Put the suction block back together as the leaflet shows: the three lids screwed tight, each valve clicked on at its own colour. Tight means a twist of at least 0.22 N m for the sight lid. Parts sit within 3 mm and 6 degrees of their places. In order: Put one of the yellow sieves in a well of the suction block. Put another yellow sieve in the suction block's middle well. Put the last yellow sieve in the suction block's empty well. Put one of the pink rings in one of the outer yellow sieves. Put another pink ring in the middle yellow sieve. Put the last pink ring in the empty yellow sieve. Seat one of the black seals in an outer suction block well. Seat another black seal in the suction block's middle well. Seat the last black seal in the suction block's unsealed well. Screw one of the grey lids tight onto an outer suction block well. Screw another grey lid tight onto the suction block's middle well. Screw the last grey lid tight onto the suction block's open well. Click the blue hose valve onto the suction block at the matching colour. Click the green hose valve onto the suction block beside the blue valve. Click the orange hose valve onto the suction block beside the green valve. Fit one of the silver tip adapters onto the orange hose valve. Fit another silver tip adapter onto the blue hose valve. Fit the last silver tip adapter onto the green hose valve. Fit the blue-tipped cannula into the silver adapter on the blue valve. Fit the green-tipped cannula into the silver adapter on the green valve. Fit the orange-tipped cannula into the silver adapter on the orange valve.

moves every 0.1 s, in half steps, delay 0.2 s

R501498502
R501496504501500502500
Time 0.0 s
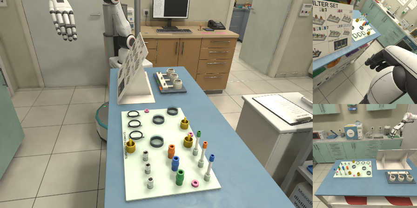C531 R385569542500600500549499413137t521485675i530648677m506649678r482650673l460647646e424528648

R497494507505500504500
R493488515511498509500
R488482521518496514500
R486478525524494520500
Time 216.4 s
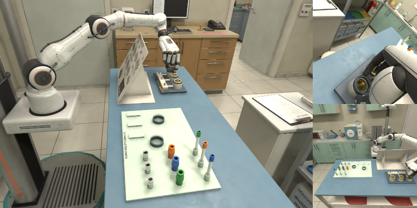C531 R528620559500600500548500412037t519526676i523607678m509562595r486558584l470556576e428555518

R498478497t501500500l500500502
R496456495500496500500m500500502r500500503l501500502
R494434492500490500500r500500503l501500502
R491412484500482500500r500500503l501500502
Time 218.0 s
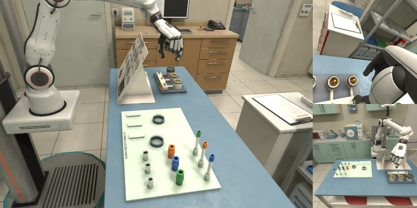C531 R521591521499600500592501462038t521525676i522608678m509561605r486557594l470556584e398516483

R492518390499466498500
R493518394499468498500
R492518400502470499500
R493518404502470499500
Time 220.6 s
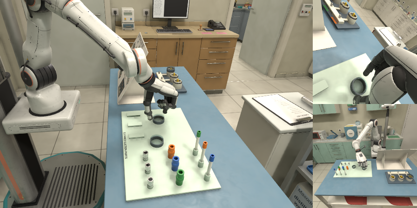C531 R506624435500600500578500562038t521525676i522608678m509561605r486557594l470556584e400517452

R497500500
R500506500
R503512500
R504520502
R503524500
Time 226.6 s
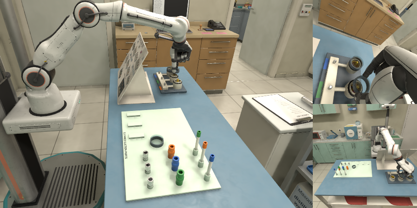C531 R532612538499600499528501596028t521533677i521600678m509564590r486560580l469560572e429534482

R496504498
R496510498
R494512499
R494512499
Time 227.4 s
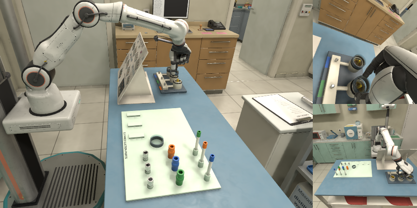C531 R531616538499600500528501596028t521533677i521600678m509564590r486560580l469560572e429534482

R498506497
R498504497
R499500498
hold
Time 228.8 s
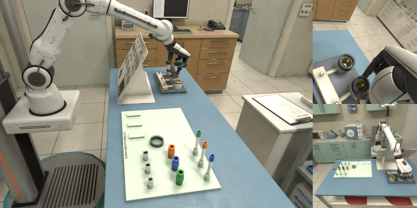C531 R531618538498600501580501560028t521533677i521599678m509564590r486560580l469560572e415524483

R497498500498544497500
R497500500497546500500
R497500500497548500500
R497500500497550500500
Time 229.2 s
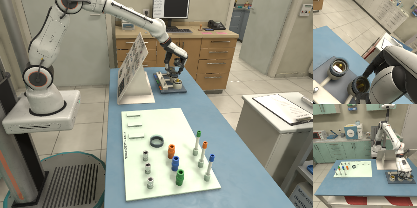C531 R531618537499600502596501529028t521533677i521599678m509564590r486560580l469560572e411522485

R497498500497558500500
R498498501497566500500
R498498501496570498500
R498498501496570498500
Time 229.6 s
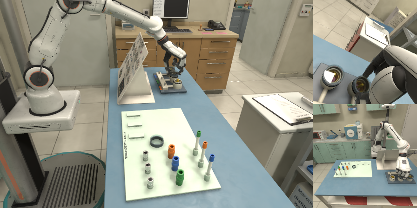C531 R531618537499600502600501491028t520533677i521599678m509564590r486560580l469560572e411523489

R500498500497570500500
R500498500498570501500
R500498500498570501500
R499498498497570500500t505516497i502486497m500500499r500501499
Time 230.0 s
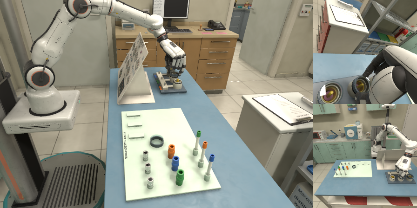C531 R531618537500600502582501443028t520533677i521599678m509564590r486560580l469560572e416529498

R499498498497568500500
R500498500498562501500
R500500500500546503500
hold
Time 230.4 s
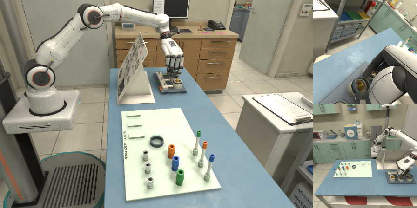C531 R531618537502600501543500410028t520533677i521599678m509564589r486560579l469560572e426543507

hold
R499498498500500500500t505515497
Rt502507499i501493499
Rt499500500i500501500
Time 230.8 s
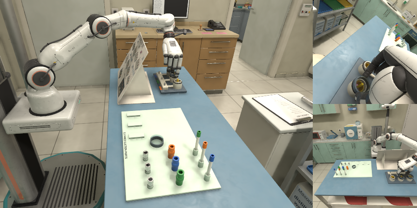C531 R531618538501600501524501403027t520533677i521600678m509564589r486561579l469560572e432552510

Rt500499500
Rt500498500i500501500
Rt500498500i500502500
Rt500497500i500503500
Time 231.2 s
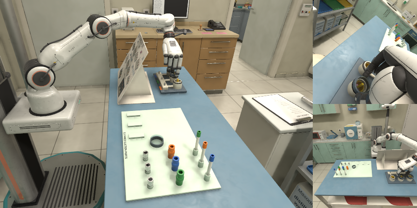C531 R531618538501600501524501403030t520531677i521602678m509564589r486561579l469560572e432552510

Rt501495500i500505500m500498507r500497504l500499502
Rm500497510r500497509l501497507
Ri500502500m500499512r500498507l501498505
Rt501499500m500500509r500499504l501498508
R499498498500484500500m500501506r500500503l501499506
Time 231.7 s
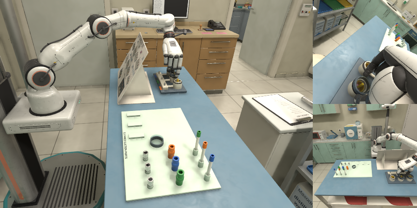C531 R531618538501600501524501403036t520527677i521607678m509561595r486558583l469558575e432552510

R499498498500460500500m500500504
R498496497500442500500r500500503
R498496497500432500500r500500503l500499502
R497498500502428499500r500500503
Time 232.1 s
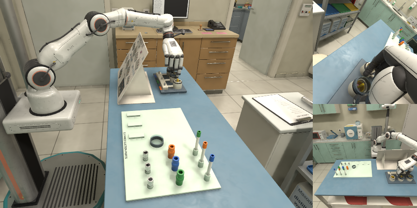C531 R532618538500600501536500407037t521526677i521607678m509562604r486557589l470556583e429547509

R497498500502426499500r500500503
R498498497502426499500
R498498497502428499500
R499498498503428498500
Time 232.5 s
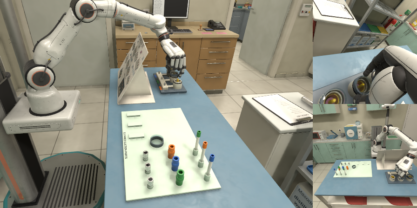C531 R532619538499600500579501438037t521526677i521607678m509561605r486557593l469555585e418532500

R498498497504428499500
R498498497503434500500
R499496496503442498500
R499496496504450499500
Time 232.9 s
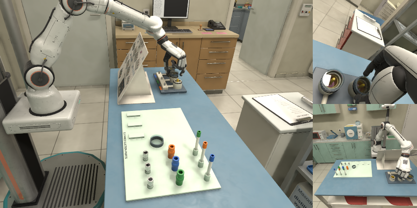C531 R531619538499600499599501488037t521526677i521607678m509561605r486557593l469555585e412524491

R499496496504454499500
R499498496503454500500
R499498496503456500500
R500498497503456500500
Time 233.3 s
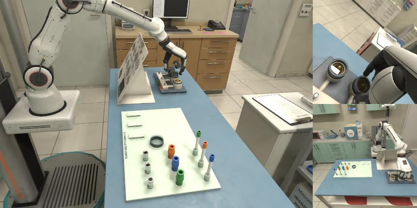C531 R531619538499600499596501527037t521526677i521607678m509561605r486557593l469555585e411522486

R500498497503454500500
R499498496503452500500
R499498496503452500500
R499498498503462500500
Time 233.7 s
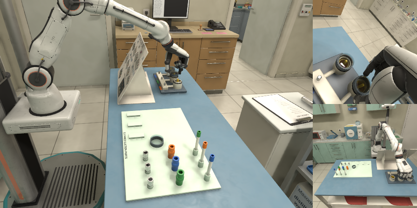C531 R532619538500600498581501558037t521526677i521607678m509561605r486557593l469555585e414524483

hold
R499498498504496502500
hold
hold
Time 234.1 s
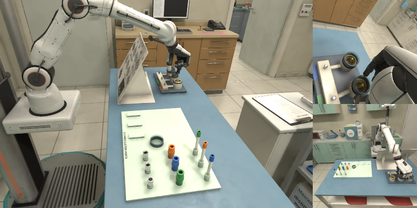C531 R532619538501600499564501577037t521526677i521607678m509561605r486557593l469555585e419526482

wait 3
R498498497
hold
R498498497
hold
hold
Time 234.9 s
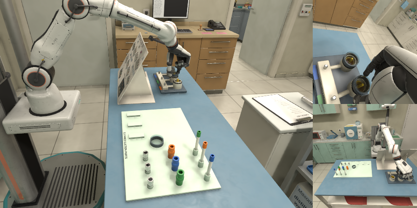C531 R532619537500600500564500577037t521526677i521607678m509561605r486557593l469555585e419526482

Rt500504500i500496500
Rt500506500i500494500
Ri500494500
Rt500505500i500494500
Rt500499500i500494500
Rt500501500i500497500
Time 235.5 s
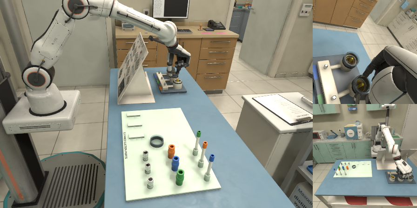C531 R532619537500600500564500577030t521531677i521602678m509561605r486557593l469555585e419526482

Rt501507499i501492498m500500498r500500498l501501498
R498498497t501514498i502488497m500499495r500500496l501501496
R498498497500506500500t501516497i502485497r500500496
R499496498500524500500m500500495r500500496l501501496
R499498498499542498500t501515497i501484497m500500495r500500496l501501496
R497498500499548498500r500501496
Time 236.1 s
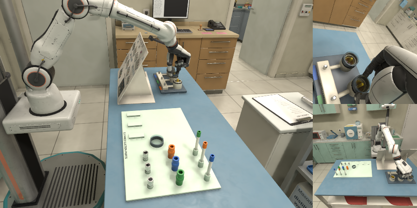C531 R532619537499600500567500574027t521532677i522600678m509561601r486557590l470556581e419526482

R497496500499546498500m500500496r500501496l500501497
R499498498499544498500m500500496r500501496l500501497
R499498498499544498500
R497496500499542498500m500501496r499501496l500501497
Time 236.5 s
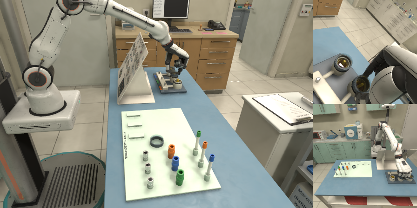C531 R532619537499600501588500547027t521532677i521599678m509561595r486558585l470558577e413523483

R498496501497542500500
R498498501497546500500
R500498500496552498500t503516497m500502498r500502499l500501498
R500496500496556498500
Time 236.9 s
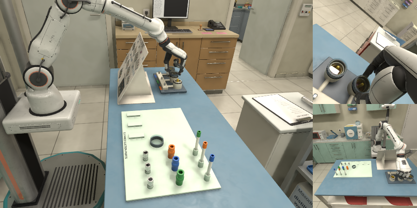C531 R531619537499600501599501516027t520532677i521599678m509562591r486559581l469559574e411522486

R500496500499558498500
R500496500499562498500
R500496500497566500500
R501496502497566500500
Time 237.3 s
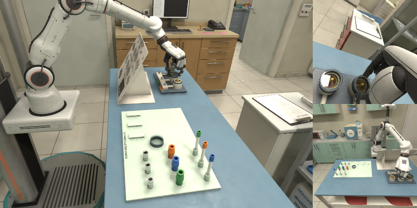C531 R531619537500600502597501474028t520532677i521599678m509564589r486560580l469560572e411524491

R501496502497564500500
R500496500496564501500
R502496499496566501500
R502496499497564500500
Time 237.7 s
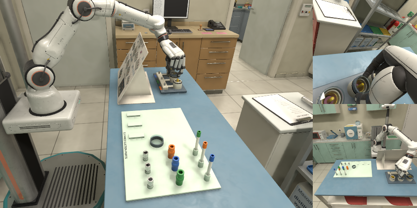C531 R531619537500600501573501431029t519531677i521599678m509564589r486560580l469560572e418531499

R502496499498562501500
R502496499498558501500
R502498499500534500500
R502498499500512500500t506517497r499501499
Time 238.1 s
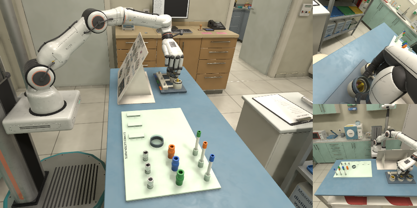C531 R531619537500600500533500406029t519532677i521599678m509564589r486560580l469560572e428546508

hold
hold
Rt506512498i502489498
Rt502504499i501496499
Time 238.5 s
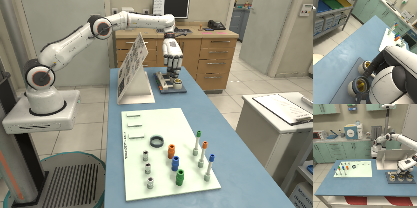C531 R531619537500600500523500403028t518532677i521599678m509564589r485561579l469560572e433553511

Rt500499500i500501500
Rt500499500i500501500
Rt500498500i500502500
Rt500498500i500502500
Rt501495500i500506500m500499503r500499502l500499502
Rt502495500m500499508l501496504
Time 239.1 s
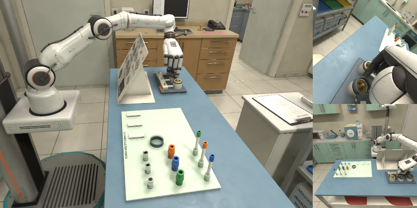C531 R532619537500600500523500403032t518530677i521601678m509564589r485561579l469560572e433554511

Rt503498500i501504500m500497510r500497509l500498506
Rm500498510r500498506l501498508
R498498497500496500500i501500500m500500508r501496506l501499507
R498496497500476500500t501501500r500499507l501499505
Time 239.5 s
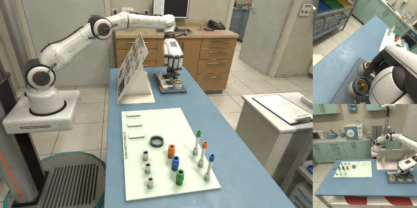C531 R532619537500600500523500403039t519525677i521607678m509562596r486559583l469557576e433554511

R498496497500454500500m500501503r500500506l501499503
R496494498500438500500l501500502
R496496501502430499500
R496496501502428499500
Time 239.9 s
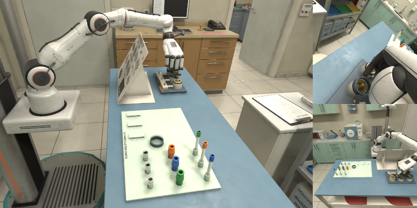C531 R532619537500600499540500408038t521526677i522607679m509562604r486556592l469556583e429546508

R496494498502428499500
R496494498503426498500m500500501
R496496495503426498500
R498496497503430500500
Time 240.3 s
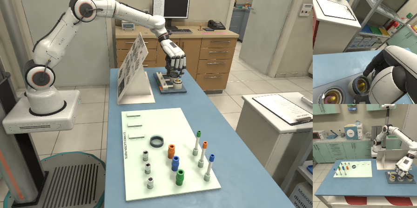C531 R531619538499600499581500441037t521526677i522607679m509562605r486557593l470556584e418531499

R498496497503432500500
R498496497504436499500
R499496496504444499500
R499496496504454499500
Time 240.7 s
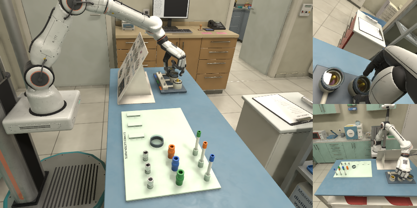C531 R531619538499600498600501491037t521526677i522607679m509562606r486557594l470556584e411524490

R499496496504458499500
R499496496503458498500
R499498496503458500500
R499498496503456500500
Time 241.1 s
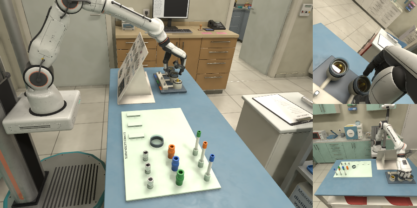C531 R531619538499600499596501529037t521526677i522607679m509562606r486557594l470556584e411522486

R500498497503454500500
R500496497503452500500
R500498497504452502500
R500498497504464502500
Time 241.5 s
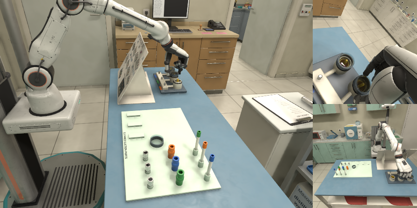C531 R531619537500600499581500558037t521526677i522607679m509562606r486557594l470556584e414523483

hold
hold
R496498498500500500500t500501500i499498499
Rt500505500i499494499
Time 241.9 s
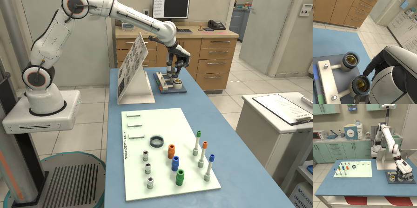C531 R531619538500600500564500577037t521526677i522607679m509562606r486557594l470556584e419526482

R499498498i500494500
Rt500505500
Rt500504500i501500500
Rt500504500i500501500
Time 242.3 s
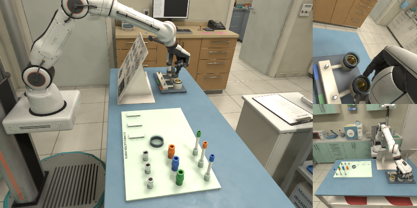C531 R531619537500600500564500577032t521530677i521603678m509562606r486557594l470556584e418526482

Ri500495499m500500499
Rt501508498i501488498m500500496r500501497l500500497
Rt501514497i501483497m500499495r500500496l501500496
R499498498500516500500m500500495r500500496l501501496
R498496497500538500500t501515497m500500495r500500496l501501496
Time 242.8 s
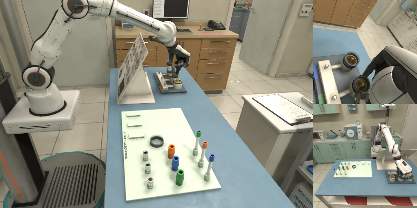C531 R531619537500600500564500577028t521532677i522601678m509562603r486558592l470556583e419526482

R496496498500548500500i502485497m500500495r500500496
R497498500499548498500m500500496r500501496l501501497
R497498500499544498500t501514497m500500496r500501496l500501497
R497496500499544498500m500500496r500501496l500501497
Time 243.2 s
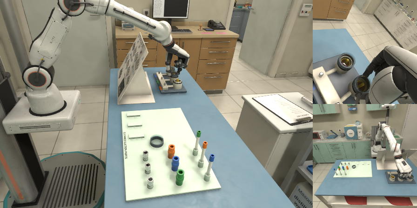C531 R531619537499600500582501557027t521533676i521601678m509562597r486557587l470557578e415524483

R497496500499544498500m500500496r500501496l500501497
R497496500497542500500m500501496r499501496l500501497
R497496500497544500500
R499498498497550500500m500502498r499502498l500501499
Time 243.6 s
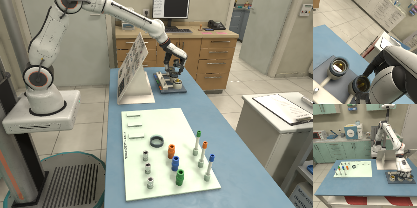C531 R531619537499600501596500527027t521533676i521601678m509562592r486559582l469558574e411522485

R499496498497556500500
R500496500496560498500
R500496500496562498500
R500496500497566500500
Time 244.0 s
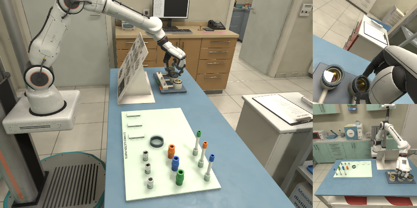C531 R531619537499600501599501489028t521533676i522601678m509564589r485560580l469560572e410523489

R499496498497566500500
R499496498497564500500
R500496500497564500500
R500496500498566501500
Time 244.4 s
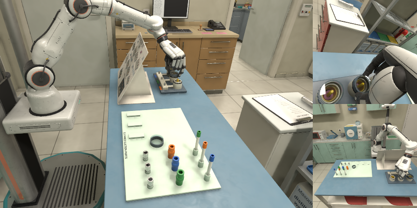C531 R531619537500600501583500444028t521533676i522600678m509564589r485560580l469560572e415528497

R499496498498566501500
R499496498498564501500
R500496497498560501500
R499496498498542501500
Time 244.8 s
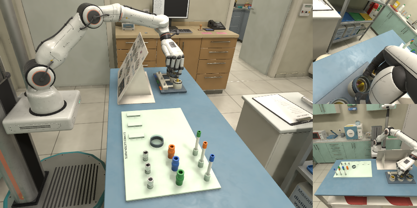C531 R531619537501600501546500411028t520533676i522600678m509564589r485560580l469560572e424540505

hold
hold
Rt504514497r500501499
hold
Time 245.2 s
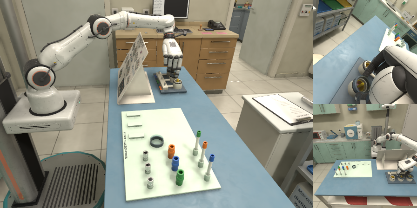C531 R531619538500600500523500403028t520533676i522600678m509564589r485560580l469560572e432553511

hold
Rt502509498i501490498
Rt500502500i500498500
Rt499499500i500501500
Rt499499500i500501500
Rt500498500i500502500
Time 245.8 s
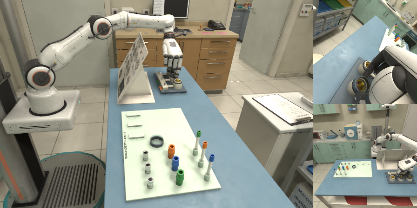C531 R531619538500600500524500403029t521532676i521601678m509564589r486561579l469560572e433553511

Rt500498500i500502500
R498500497t500496500i500504500m500499504r500499502l500499502
Rt501496500m500498509r501495505l501497507
Rm500497511r500497508l500498505
